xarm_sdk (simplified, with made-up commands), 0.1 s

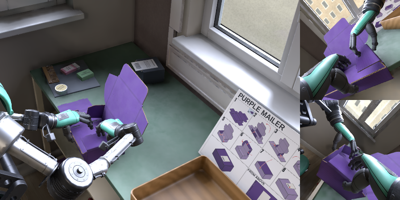R 457 -95 85, -1 32 -95, -6 94 32, 49, tips 15 13 124, 21 81 125, 4 74 124, -13 81 122, -27 83 109. L 402 -5 77, 41 -1 -91, -91 -1 -41, 71, tips 14 -3 124, 21 -90 126, 5 -89 125, -12 -90 122, -27 -91 108. Base. Camera -31 -1057 1141, 45 64 -62, 83 -55 5
right.set_servo_cartesian([457.4, -94.9, 85.3, 161.2, 0.4, -176.6])
right.set_gripper_position(437)
right.move_thumb(15.4, 13.2, 123.8)
right.move_index(21.2, 80.5, 125.1)
right.move_middle(4.5, 74.5, 123.9)
right.move_ring(-13.0, 81.1, 121.7)
right.move_little(-27.1, 83.3, 109.4)
left.set_servo_cartesian([401.7, -5.1, 77.0, -155.5, -0.5, -89.6])
left.set_gripper_position(630)
left.move_thumb(13.9, -3.3, 124.3)
left.move_index(20.8, -89.5, 125.7)
left.move_middle(4.5, -89.2, 125.3)
left.move_ring(-12.5, -90.0, 121.7)
left.move_little(-27.5, -91.3, 108.5)
base.move(0.0, 0.0, 0.0)

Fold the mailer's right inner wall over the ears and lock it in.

right.set_servo_cartesian([457.1, -95.5, 83.5, 161.5, 0.3, -176.6])
right.set_gripper_position(461)
right.move_thumb(15.5, 13.2, 123.8)
right.move_index(21.1, 80.8, 125.7)
right.move_middle(4.5, 80.5, 125.9)
right.move_little(-27.4, 82.5, 109.4)
left.set_servo_cartesian([402.0, -5.1, 76.7, -155.4, -0.5, -89.6])
left.set_gripper_position(594)
left.move_thumb(16.9, -8.0, 125.0)
left.move_index(20.8, -89.7, 125.6)
left.move_middle(4.6, -89.4, 125.3)
left.move_ring(-12.5, -90.2, 121.7)
left.move_little(-27.7, -92.2, 108.5)
